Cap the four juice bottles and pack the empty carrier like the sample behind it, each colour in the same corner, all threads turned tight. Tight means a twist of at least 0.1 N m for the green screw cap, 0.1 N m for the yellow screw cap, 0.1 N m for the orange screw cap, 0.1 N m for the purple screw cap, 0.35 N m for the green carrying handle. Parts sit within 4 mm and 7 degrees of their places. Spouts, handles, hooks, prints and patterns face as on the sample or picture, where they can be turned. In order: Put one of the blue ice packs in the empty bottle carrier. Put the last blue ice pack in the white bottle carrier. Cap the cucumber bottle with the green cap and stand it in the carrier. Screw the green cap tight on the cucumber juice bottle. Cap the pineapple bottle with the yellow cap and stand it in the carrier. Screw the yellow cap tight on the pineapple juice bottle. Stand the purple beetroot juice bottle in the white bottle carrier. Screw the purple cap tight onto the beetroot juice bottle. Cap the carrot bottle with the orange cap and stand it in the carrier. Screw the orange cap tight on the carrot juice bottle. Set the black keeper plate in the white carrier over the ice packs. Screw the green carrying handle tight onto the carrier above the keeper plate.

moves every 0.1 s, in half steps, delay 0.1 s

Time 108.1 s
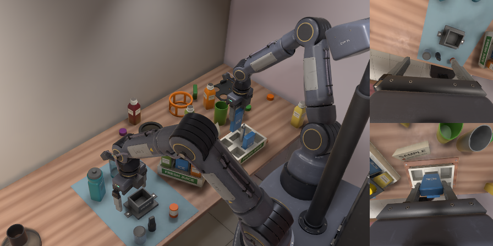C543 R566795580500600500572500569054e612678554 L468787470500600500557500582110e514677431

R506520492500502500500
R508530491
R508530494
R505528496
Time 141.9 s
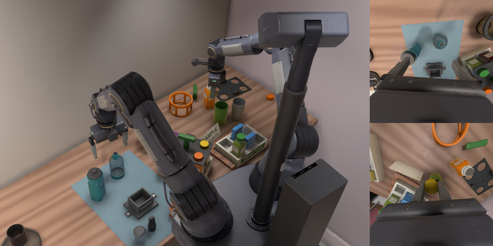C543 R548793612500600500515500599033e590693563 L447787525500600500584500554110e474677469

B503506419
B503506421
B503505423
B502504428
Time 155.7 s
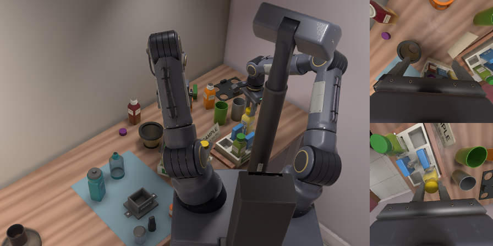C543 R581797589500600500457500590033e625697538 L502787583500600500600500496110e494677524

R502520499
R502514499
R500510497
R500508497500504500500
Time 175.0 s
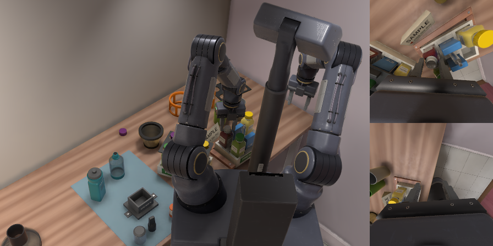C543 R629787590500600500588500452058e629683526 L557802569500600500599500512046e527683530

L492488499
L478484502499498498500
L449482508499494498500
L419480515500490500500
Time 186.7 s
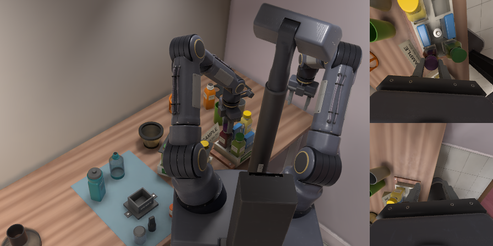C543 R629787590500600500588500452058e629683526 L556802569500600499525499403033e511688537

L499504498503606500500
L499504498503606500500
L497504500500608500500
L497504500500608500500
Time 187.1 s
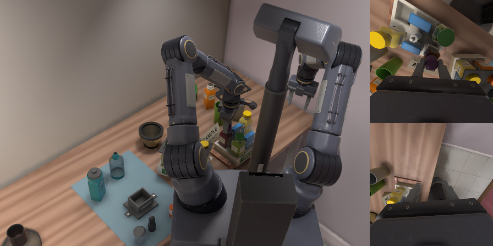C543 R629787590500600500588500452058e629683526 L556802568500600500449500414033e505692540

L499504498502608499500
L499504498502610499500
L497502500502610499500
L499502498502608499500e471532516
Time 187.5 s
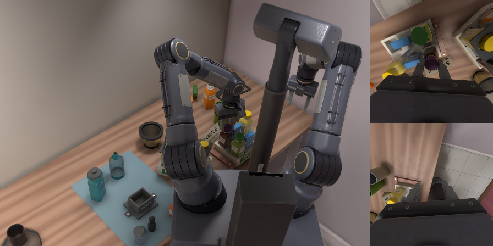C543 R629787590500600500588500452058e629683526 L556802569500600500402500478033e499696542

L499502498502606499500
L499502498500610500500
L499502498500600500500
L499502498502562499500
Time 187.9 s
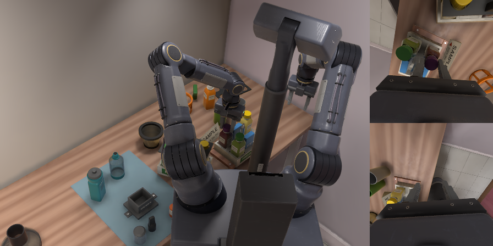C543 R629787590500600500588500452058e629683526 L556802569500600500416500554033e494702545

hold
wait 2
L499502498500500500513
hold
hold
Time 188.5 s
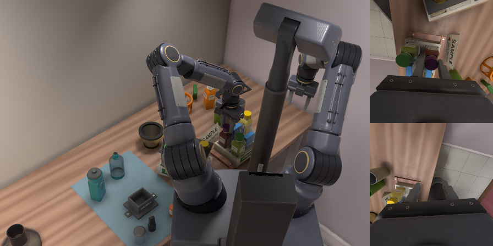C543 R629787590500600500588500452058e629683526 L556802569500600500427500569033e493704545

hold
hold
hold
L499498498500492500500
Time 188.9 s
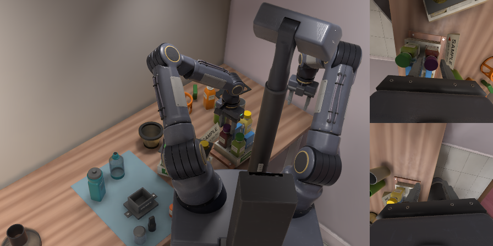C543 R629787590500600500588500452058e629683526 L556803569500600500427500569046e493704546

L499498498500476500500
L499498498500454500500
L500498497500434500500
L500498497500420500500
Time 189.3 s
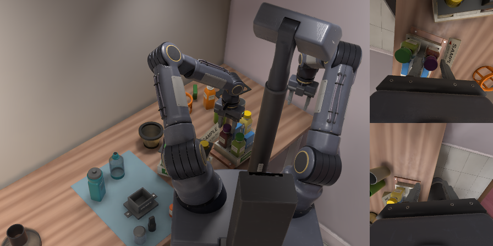C543 R629787590500600500588500452058e629683526 L556803569500600500412500548046e494702545

L499498498500410500500
L500500500500406500500e516486495
L499500498500406500500
L500498497500406500500
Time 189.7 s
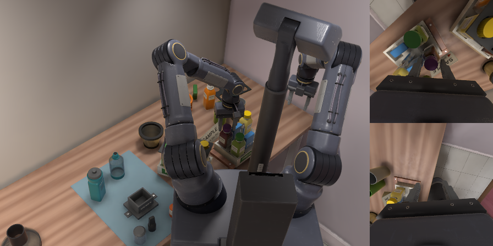C543 R629787590500600500588500452058e629683526 L556803569500600500402500482046e497698543

L500498497500404500500
L499498498500402500500
L499498498500404500500
L499498498500404500500
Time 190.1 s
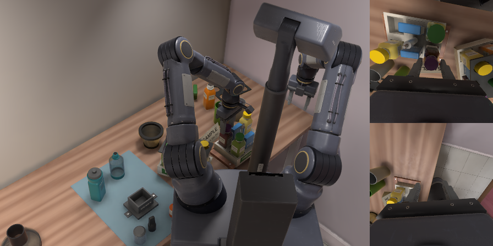C543 R629787590500600500588500452058e629683526 L556802569501600500439500421046e502694541

L499500498500404500500
L499500498500404500500
L500498497498404501500e525488493
L500498497498410501500
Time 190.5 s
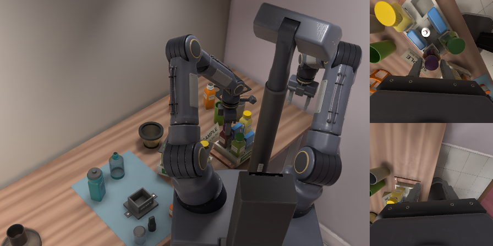C543 R629787590500600500588500452058e629683526 L556803569501600500508500400046e508689538

L499500498500416500500
L499498498500434500500
L499498498500454500500
L499500498500472500500
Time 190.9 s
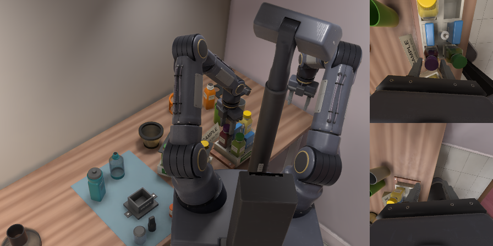C543 R629787590500600500588500452058e629683526 L556802569500600500560500420046e513687536

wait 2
L499498498
hold
L499498498500500500483
hold
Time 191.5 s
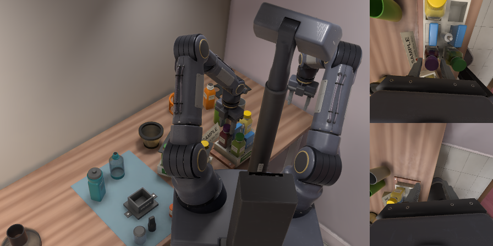C543 R629787590500600500588500452058e629683526 L556802569500600500566500425046e514686536

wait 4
L499500498500500500495
hold
hold
L499502498
L499504498502504499500
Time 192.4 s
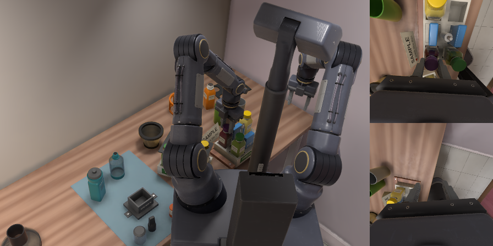C543 R629787590500600500588500452058e629683526 L556802569500600499566499425033e514686536

L499504498502522499500
L499504498500542500500
L499504498500566500500
L499504498500584500500
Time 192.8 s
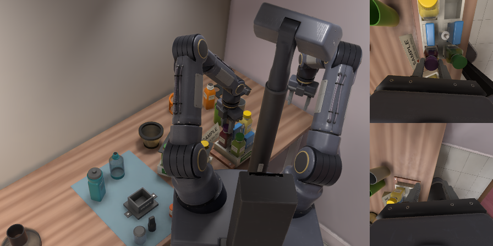C543 R629787590500600500588500452058e629683526 L556802569500600500554500416033e513687536

L499504498502594499500
L499504498502594499500
L499504498500596500500
L499504498500594500500
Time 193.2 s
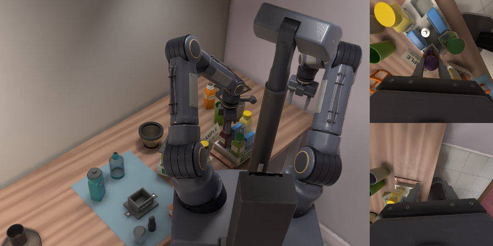C543 R629787590500600500588500452058e629683526 L556803569500600500490500401033e507690539

L499502498500594500500
L499502498500594500500
L499502498502584499500
L499502498502574499500
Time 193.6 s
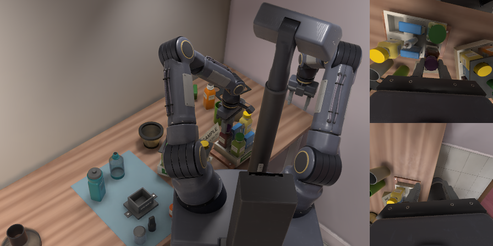C543 R629787590500600500588500452058e629683526 L556803569500600500427500431033e502694541

L499502498500560500500e480522511
L499502498500548500500
L499502498500538500500
L499502498500532500500
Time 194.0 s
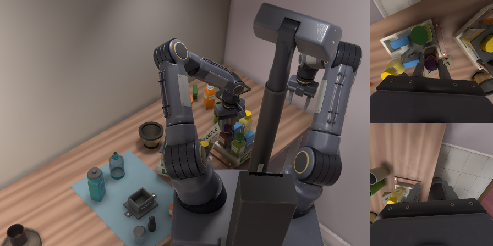C543 R629787590500600500588500452058e629683526 L556803569500600500405500470033e498698543

L499502498500530500500
L497502497500528500500
L499498498500496500500
L499498498500484500504
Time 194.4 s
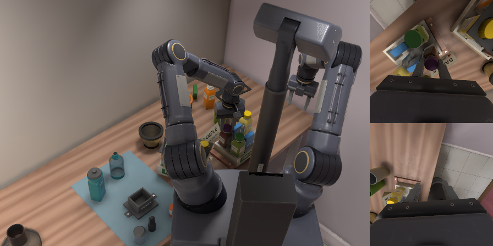C543 R629787590500600500588500452058e629683526 L556803569500600500400500491034e497699544

hold
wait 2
L499498498500500500513
hold
hold
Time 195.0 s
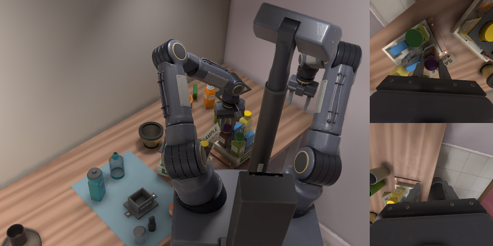C543 R629787590500600500588500452058e629683526 L556803569500600500401500484033e497698543

hold
L500496497
L500494497
L500486497
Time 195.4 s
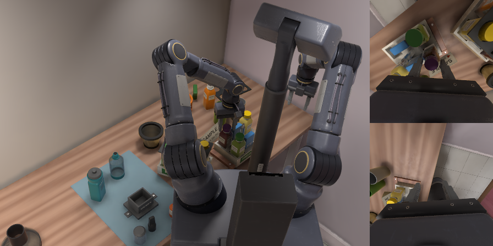C543 R629787590500600500588500452058e629683526 L556803569500600500401500484046e497698543

L497476500500498500500
L481462505501488502500
L464454509500470500500
L447462515502438499500
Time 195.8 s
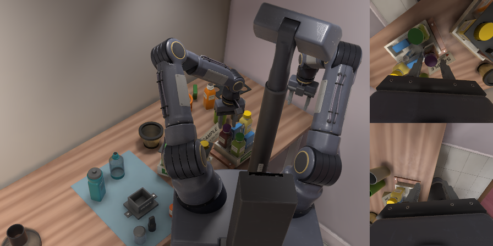C543 R629787590500600500588500452058e629683526 L555798569500600500402500480046e496695541

L437478518500412500500
L436486519500400500500
L438488519500396500500
L441490517500398500500
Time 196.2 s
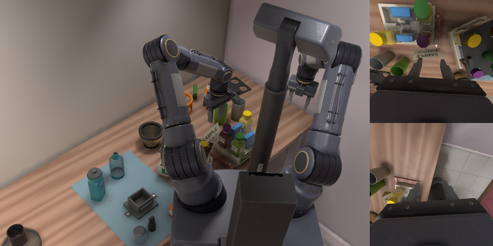C543 R629787590500600500588500452058e629683526 L542792574500600500430501428046e490688534

L441490517500398500500
L440488518500398500500
L438488519500400500500
L443488518500414500500
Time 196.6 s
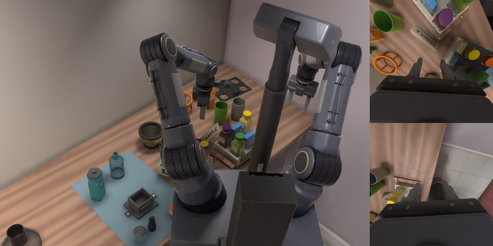C543 R629787590500600500588500452058e629683526 L529789578500600500502500400046e489684529

L447490515500432500500
L459492510500460500500e485502494
L472494507
L484496503
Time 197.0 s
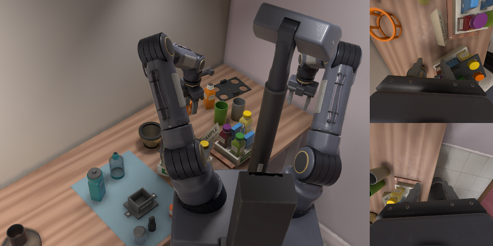C543 R629787590500600500588500452058e629683526 L518787582500600500550500413046e487682526

hold
hold
hold
hold
hold
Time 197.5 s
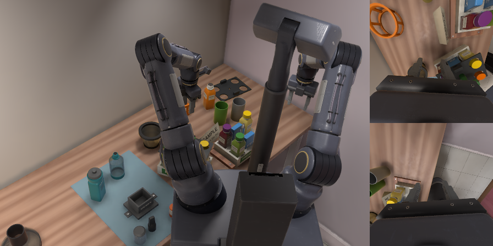C543 R629787590500600500588500452058e629683525 L516787582500600500550500414046e485682526

L502498499
hold
L502500499
L502500499
hold
B500499501
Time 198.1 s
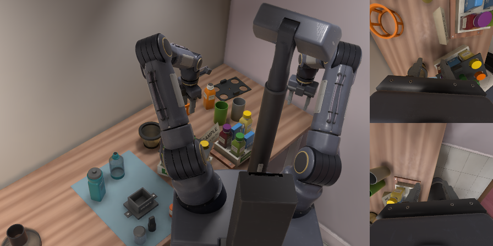C543 R629787590500600500588500452058e629683525 L516787582500600500550500414046e486682526

B503495507
B508487520
B514478534
B519469547
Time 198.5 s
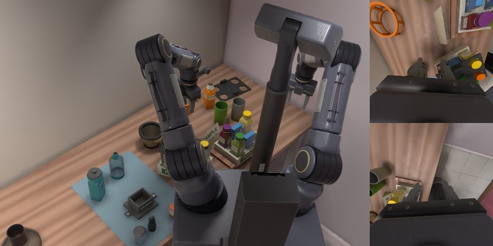C543 R628787593501600500589500454058e630683529 L515787582500600501553500415046e486682526

B524462558
B528457566
B531455571
B532453574
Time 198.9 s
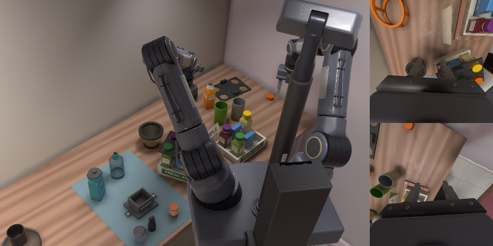C543 R620787612500600500595500470058e632683549 L511787583500600500566500425046e491683522

B530454571
B529457568
B526461562
B522466552
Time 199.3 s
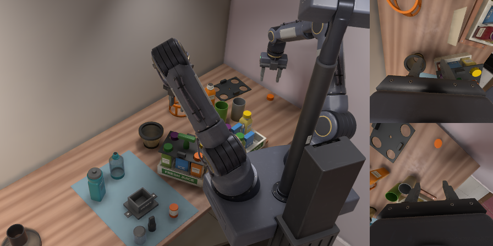C543 R605787635500600500600500491058e630683576 L504787583500600500581500441046e499682519

B517473542
B511483527
B505492513
hold
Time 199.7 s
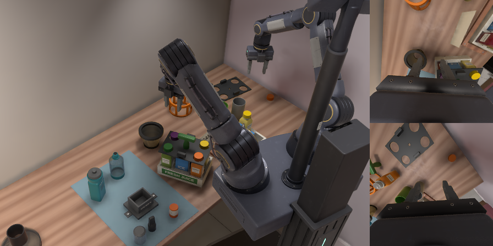C543 R593788647500600500600500504058e626683591 L501787582500600500588500452046e503682518

hold
hold
hold
hold
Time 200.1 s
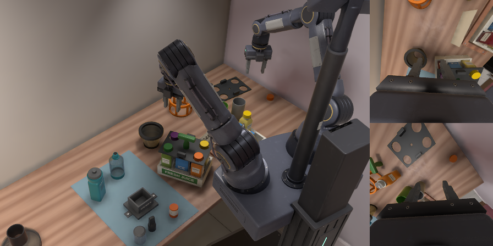C543 R592787647500600500600500505058e626683592 L500787582500600501588500453046e503682518

hold
R514502504500496500500
R530508512500490500500
R552518519500480500500
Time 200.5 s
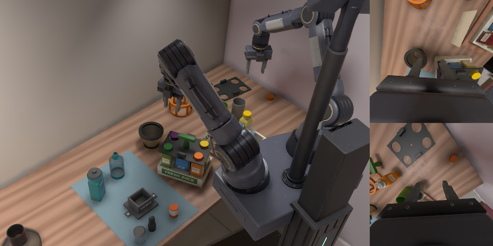C543 R593788648500600500600500506058e626683592 L500787582500600500588500453046e503682518

R570530525500468500500
R581548532500458500500
R582564534500452500500
R571582527500450500500
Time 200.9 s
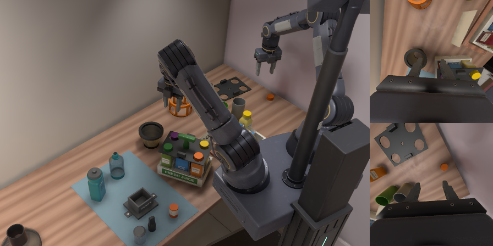C543 R607794653500600500596500528058e634687597 L500787582500600500588500453046e503682518

R556592521500452500500
R534588513500460500500
R518574506503472500500
R508552501503484500500
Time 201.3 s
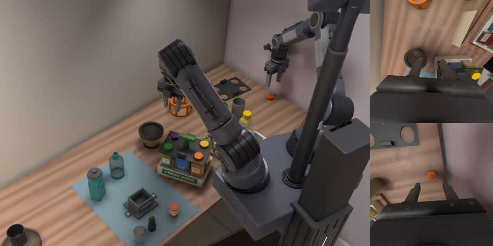C543 R619813659500600499581500559058e640699607 L500787582500600500588500453046e503682518

R502530499
R499514498
hold
hold
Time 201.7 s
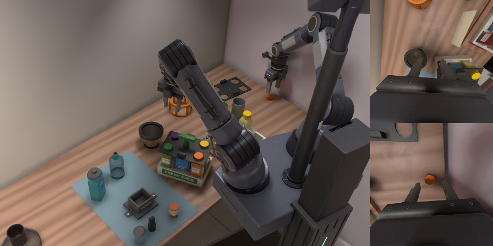C543 R620822659500600500576500565058e640705610 L500787582500600500588500453046e503682518

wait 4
R499498498
hold
hold
hold
R499512496
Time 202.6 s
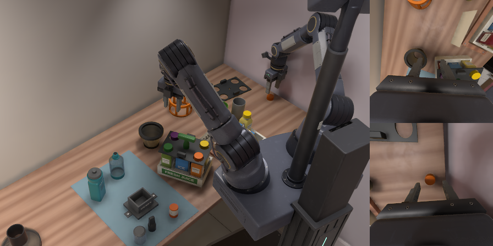C543 R620822659500600500576500565058e640705610 L500787582500600500588500453046e503682518

R498528494
R498536494
R497536497
R499532498
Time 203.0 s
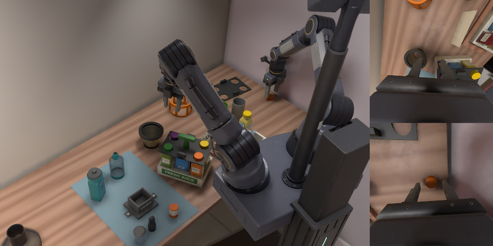C543 R619828658500600500576500565058e639708611 L500787582500600500588500453046e503682518

R500526497
R500516497
R502510499
hold
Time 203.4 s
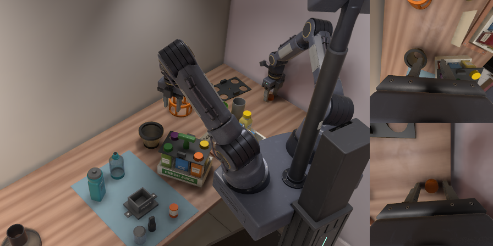C543 R619834658500600500576500565058e638713613 L500787582500600500588500453046e503682518

hold
hold
R500498497500500500472
hold
hold
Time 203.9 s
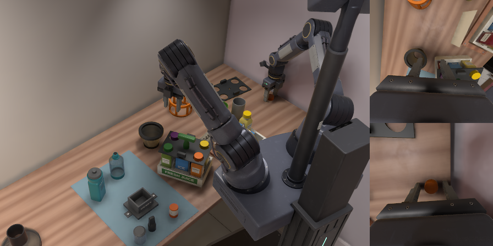C543 R619834658500600500576500565056e638713613 L500787582500600500588500453046e503682518

hold
hold
hold
R499492498
R499480498500500500495
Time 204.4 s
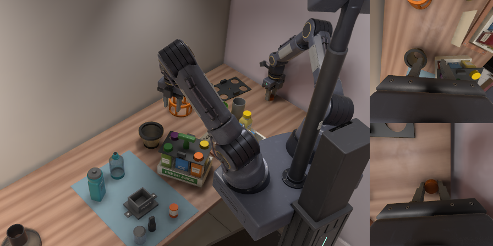C543 R619834658500600500576500565033e638713613 L500787582500600500588500453046e503682518

R500456497
R500430497
R493406498500484500500
R483388495500456500500
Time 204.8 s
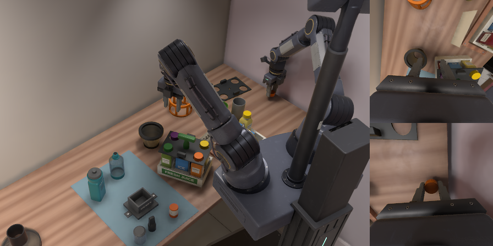C543 R619825658500600500576500564033e639707611 L500787582500600500588500453046e503682518

R464390488499434498500
R438398481497422500500
R412426474497418500500
R393452471500414500500
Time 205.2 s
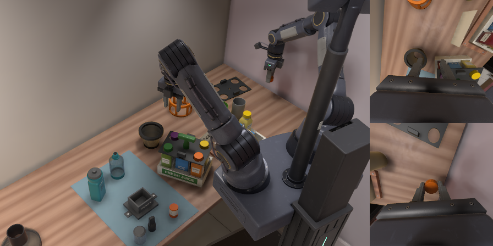C543 R611802656500600500541500591033e641694603 L500787582500600500588500453046e503682518

R383474467500410500500
R380486467500408500500
R380492467501408502500
R377494466501410502500
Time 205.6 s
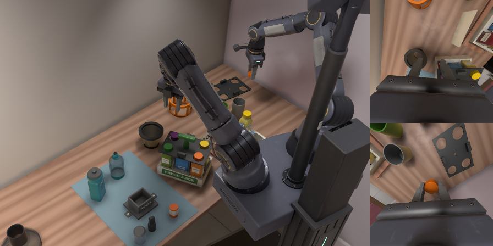C543 R586795650501600500475501597033e633694603 L500787582500600500588500453046e503682518

R380494467500414500500
R378492465500418500500
R392494469500432500500
R405494472498444501500
